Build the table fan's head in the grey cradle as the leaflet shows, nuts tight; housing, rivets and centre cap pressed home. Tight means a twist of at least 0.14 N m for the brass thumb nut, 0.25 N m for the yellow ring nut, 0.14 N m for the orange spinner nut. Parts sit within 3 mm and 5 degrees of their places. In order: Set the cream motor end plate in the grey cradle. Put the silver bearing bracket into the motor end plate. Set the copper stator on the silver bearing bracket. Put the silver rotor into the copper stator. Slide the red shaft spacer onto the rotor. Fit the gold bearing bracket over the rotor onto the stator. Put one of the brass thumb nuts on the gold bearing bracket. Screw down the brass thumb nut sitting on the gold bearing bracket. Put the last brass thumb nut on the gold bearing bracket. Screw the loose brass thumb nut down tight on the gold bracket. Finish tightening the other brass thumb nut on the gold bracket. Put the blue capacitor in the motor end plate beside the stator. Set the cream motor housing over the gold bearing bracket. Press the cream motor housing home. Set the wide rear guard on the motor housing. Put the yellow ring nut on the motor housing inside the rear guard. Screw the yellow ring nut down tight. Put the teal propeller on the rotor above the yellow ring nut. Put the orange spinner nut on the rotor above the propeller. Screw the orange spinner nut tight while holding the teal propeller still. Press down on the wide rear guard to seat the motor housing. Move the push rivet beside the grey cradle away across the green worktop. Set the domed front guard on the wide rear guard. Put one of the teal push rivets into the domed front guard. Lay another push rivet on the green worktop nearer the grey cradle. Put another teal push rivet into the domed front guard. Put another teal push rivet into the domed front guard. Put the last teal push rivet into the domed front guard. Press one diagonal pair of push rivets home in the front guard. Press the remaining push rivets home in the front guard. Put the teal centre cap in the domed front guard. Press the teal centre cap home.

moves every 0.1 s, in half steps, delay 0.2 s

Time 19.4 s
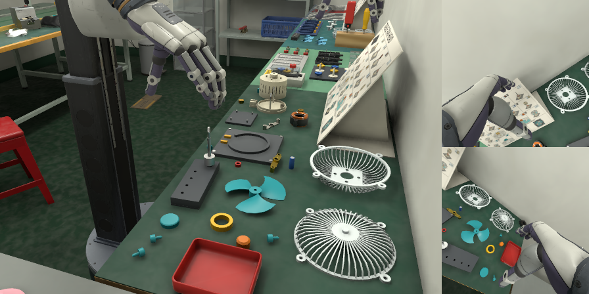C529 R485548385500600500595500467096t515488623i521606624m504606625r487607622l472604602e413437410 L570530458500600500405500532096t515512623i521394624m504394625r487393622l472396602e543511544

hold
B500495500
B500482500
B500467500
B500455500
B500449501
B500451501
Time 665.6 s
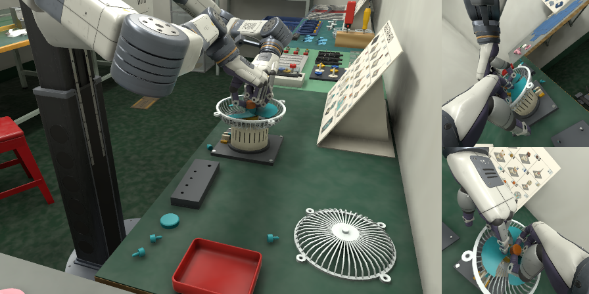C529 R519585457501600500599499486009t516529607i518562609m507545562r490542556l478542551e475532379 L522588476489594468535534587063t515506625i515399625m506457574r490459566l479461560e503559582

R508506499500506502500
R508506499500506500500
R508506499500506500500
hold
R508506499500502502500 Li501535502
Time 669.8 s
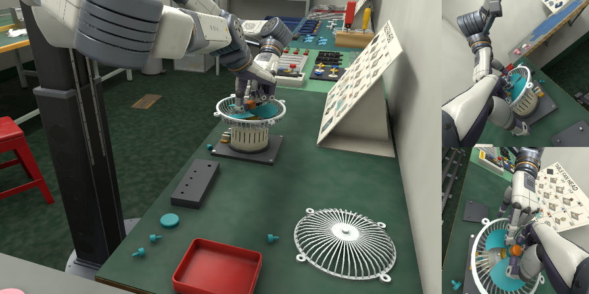C529 R520585457500600500578500563017t517524606i517569608m507543574r490540566l479539560e468519368 L522588476489594468536534587063t515506625i515398625m506457574r490459566l479461560e503559582

R506504497t500500501
hold
Ri501495500
hold
R506502495i500495500 Li500536502
Ri500495500
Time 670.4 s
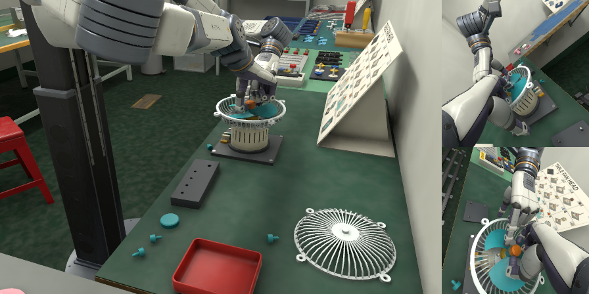C529 R520585457500600500578500563017t517524607i517569608m507543574r490540566l479539560e469518368 L522588476489594468536534587063t515506625i516398625m506457574r490459566l479461560e503559582

R504504496i500495500
R504504498500508500500i501495500
R504504498500516500500i501495500
R504504498500520502500t501506498i501495497m500500499r500500499
R504504498500520502500t502512496i502490494m500500497r500500497l500500497
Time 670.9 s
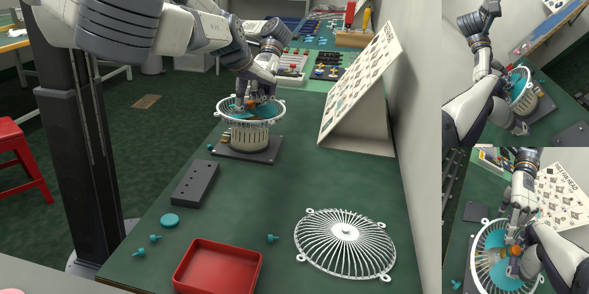C529 R520585457500600500579500562013t517524607i518561608m507543574r490540566l479539560e468518368 L522588476489594468536534587063t515506625i515398625m506457574r490459566l479461560e503559582

R504504498500520500500t502517493i503486490
R504504498500518500500i503485490m500500497r500500497
R506504499500518500500t501515493i503484490m500500497r500500497l501501498
R506502499500520500500t502517492i504481488m500500497l501501498
R506502499500520502500t502518490i504480486m500500497r500500497l501501498
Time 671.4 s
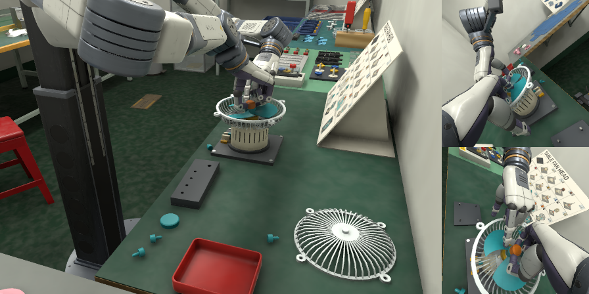C529 R520585457500600500588500547008t517529606i518560608m507544571r490540563l479539557e469522369 L522588476489594468536534587063t515506625i515398625m506457574r490459566l479461560e503559582

R506504499500520502500m500500497r500500497l500500498
R506504499500520500500m500500497l500500498
R504504500500520500500i504480486m500500497r500501497l500500498
R506504499500520502500e511506511
R506504499500520502500t502517490m500501498l500501498
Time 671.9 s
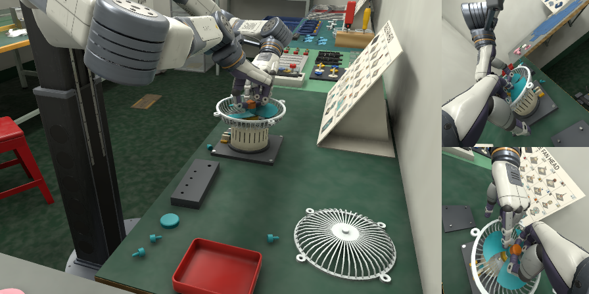C529 R520585457501600500595499531008t517530607i518561608m507544567r490540559l479540554e470526370 L522588476489594468536534587063t515506625i514399625m506457574r490459566l479461560e503559582

R506504501500520502500 Li502535502
R506504501500520502500m500501498r500501499
R506504499500520502500
R506504499500520502500
R506504501500520502500r499501499 L504542502
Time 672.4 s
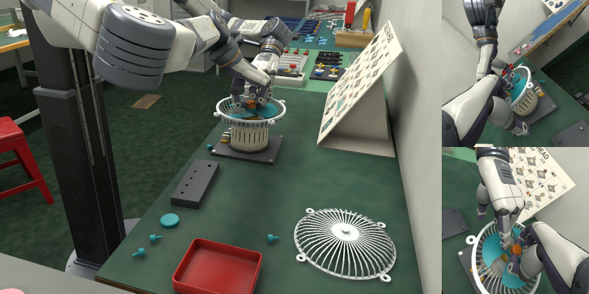C529 R519585457501600500599499514008t516530607i518561608m507545564r490541557l478541551e471528373 L522588476489594468536534587063t515506625i515399625m506457574r490459566l479461560e503559582

R506504501500520502500
R506504501500520502500e516504517
R506504501500520502500
R506504499500520504500
R506504501500520504500
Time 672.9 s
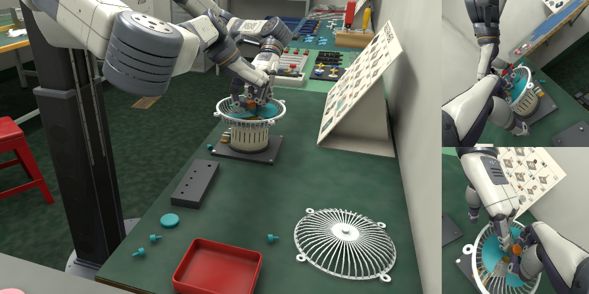C529 R519585457501600501600499497008t516530607i518561608m507545563r490542556l478541551e474531376 L522588476489594468535534587063t515506625i515400625m506457574r490459566l479461560e503559582

R506504501498520502500
R506504501498518502500
R508504501500512502500
hold
hold
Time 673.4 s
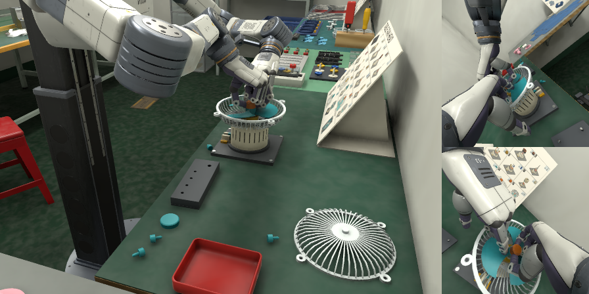C529 R519585457501600500598499480008t516530607i518561609m507545563r490542556l478541551e476533380 L522588476489594468535534587063t515506625i515400625m506457574r490459566l479461560e503559582

R506504497
R506504497500500502500
hold
hold
R506504497500500500500
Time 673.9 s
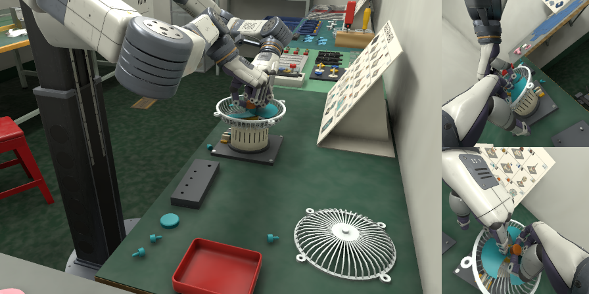C529 R519585457502600500598499478008t516530607i518561609m507545563r490542556l478541551e476533380 L522588476489594468535534587063t515506625i515400625m506457574r490459566l479461560e503559582

hold
hold
Li501534502
Rt504517492i504482488
Rt501507497i501491496
Rt500499500i501500500
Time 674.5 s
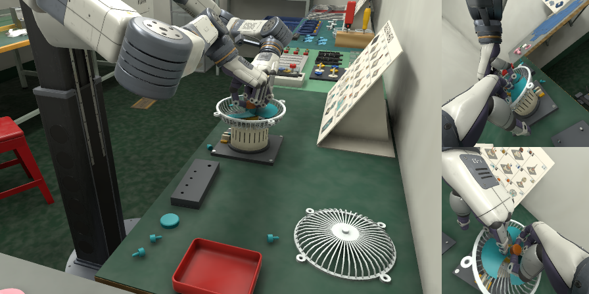C529 R519585457502600500598498478008t516530607i518561609m507545563r490542556l478541551e476533380 L522588476489594468535534587063t515506625i515400625m506457574r490459566l479461560e503559582

Rt499497500i500502500
Rt499495501i500504500
Rt500492501i499509499m500499504r500498502l500499502
Rm500498507r500498506l500499503
Rt501498498i499504499m500499509r500500505l501497504
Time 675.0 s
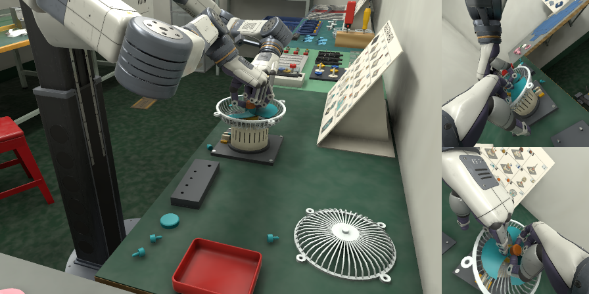C529 R519585457502600500598498478014t516526608i518564609m507545563r490542556l478541551e476533380 L522588476489594468535534587063t515506625i515399625m506457574r490459566l479461560e503559582

Rt501502498r500500503l501499505
Rm500501505r500500502
Rt501502500r500500502l500500503
Rr500500502
Rt500501500r500500502l500500502
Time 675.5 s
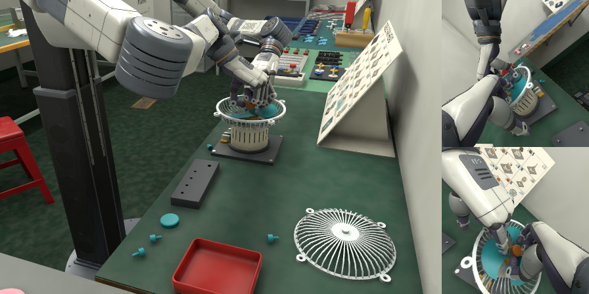C529 R519585457502600500598498478019t517523606i517570608m507544573r490541562l479539557e476533380 L522588476489594468536534587063t515506625i515399625m506457574r490459566l479461560e503559582

Rr500500502
Rr500500502
hold
Rr500499501 Li501534502
L506540501
L506538499
L506536499
L506532499
L506530501
L506528501
